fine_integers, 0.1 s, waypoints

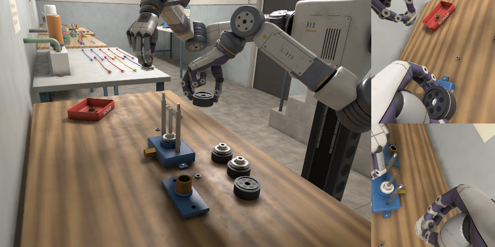R 659 -212 994, 0 0 -100, 74 67 0, 11, tips 15 33 124, 24 59 125, 6 60 124, -10 43 56, -22 42 51. L 579 -38 921, 0 1 -100, -59 80 0, 51, tips 15 -12 124, 24 -78 125, 7 -78 125, -10 -41 57, -21 -41 52. Base. Camera 1021 542 1136, -51 -77 -38, -84 55 3
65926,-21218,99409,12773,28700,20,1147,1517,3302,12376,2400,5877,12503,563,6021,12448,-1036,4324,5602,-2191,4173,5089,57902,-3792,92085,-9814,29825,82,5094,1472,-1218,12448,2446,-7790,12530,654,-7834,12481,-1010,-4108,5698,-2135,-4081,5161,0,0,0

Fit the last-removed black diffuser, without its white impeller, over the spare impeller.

65908,-21128,99450,12773,28700,27,0,1596,4308,12075,2308,5417,12323,616,5511,12267,-1072,4280,5548,-2141,4161,5138,61164,-4293,96385,-9819,29868,-35,3636,1666,-3504,12124,2302,-6508,12329,632,-6871,12276,-953,-4066,5708,-2135,-4181,5061,3,-5,-4
